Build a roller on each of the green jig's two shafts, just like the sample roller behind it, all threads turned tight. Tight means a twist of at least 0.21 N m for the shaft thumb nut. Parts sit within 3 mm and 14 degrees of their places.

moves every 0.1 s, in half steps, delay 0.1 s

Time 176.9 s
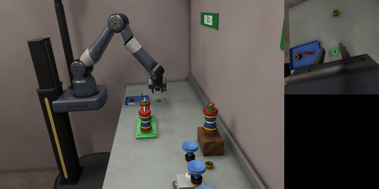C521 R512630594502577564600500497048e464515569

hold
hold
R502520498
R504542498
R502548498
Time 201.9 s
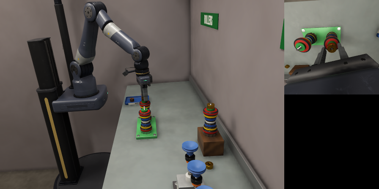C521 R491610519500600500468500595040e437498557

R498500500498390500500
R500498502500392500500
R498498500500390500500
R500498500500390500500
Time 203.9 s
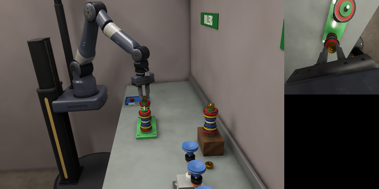C521 R491610519500600500414500450029e437498558

R500500500500606498500
R500500500500608498500
R502500500500608498500
R502500500500610498500
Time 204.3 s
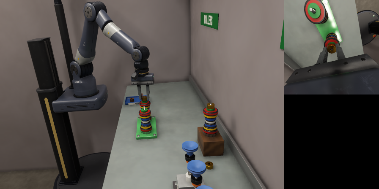C521 R491610519500600500403500525029e437498558

R502500500500610498500
R504500500500608498500
R504500500500612498500
R504500500500610498500
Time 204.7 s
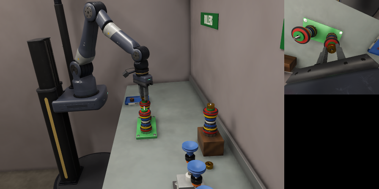C521 R490610519499600500452499588029e437498558

R504500498500610498500
R504500498498610498500
R504500498498610498500
R504500496498610498500
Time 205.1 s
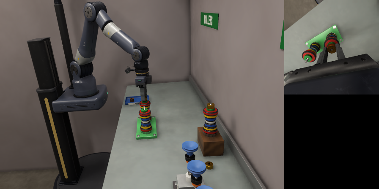C521 R490610519499600501523500597029e437498558

R504500496498610498500
R504500496498610498500
R502500496498610498500
R503500494498610498500
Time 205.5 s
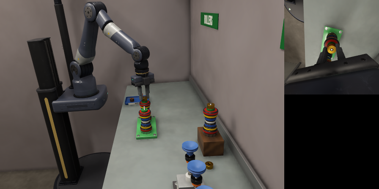C521 R490610519499600501592500539029e437498558

R503500494498610498500
R503500494498610498500
R500500496498608498500
R500500496498610500500
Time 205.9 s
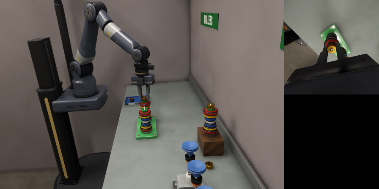C521 R491610519500600501595501468029e437498558

R500500496498610500500
R498500496498610498500
R498500496500604498500
R498500496500596500500
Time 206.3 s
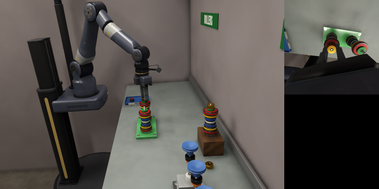C521 R491610519500600501531500405029e437498558

R498500498498582500500
R498500498500566500500
R498500498500542500500
R498500498500518500500
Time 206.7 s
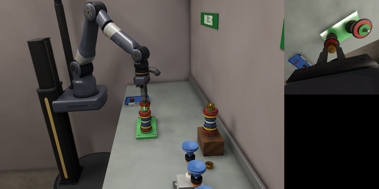C521 R491610519500600501470501405029e437498557

hold
hold
R498500500500498500512
hold
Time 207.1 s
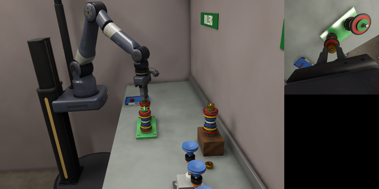C521 R491610519500600501462501408029e437498557

hold
hold
R500500500500494500500
R500500500498466500500
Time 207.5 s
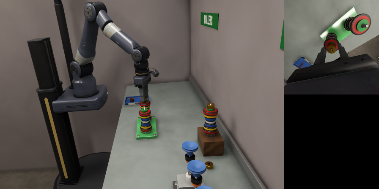C521 R491610519500600501462501407041e437498557

R498498500498436500500
R498498500500410500500
R498500500500398500500
R500500500500392500500
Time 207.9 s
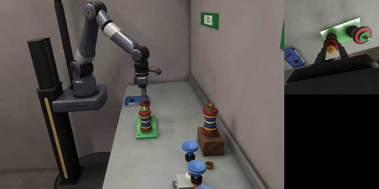C521 R491610519500600500505500400041e437498557

R500498502500390500500
R498498502500390500500
R498498500498392500500
R498500500498388500500
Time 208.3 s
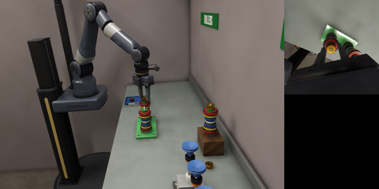C521 R491610519500600500576500435041e437498557

R500500500500390502500
R500500500500390502500
R500498500500390500500
R498498502500390500500
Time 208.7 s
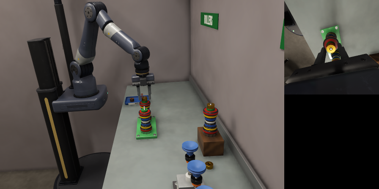C521 R491610519500600500599500513041e438498557

R498500500500392500500
R498500500500392500500
R498500500500390500500
R500498500498390500500
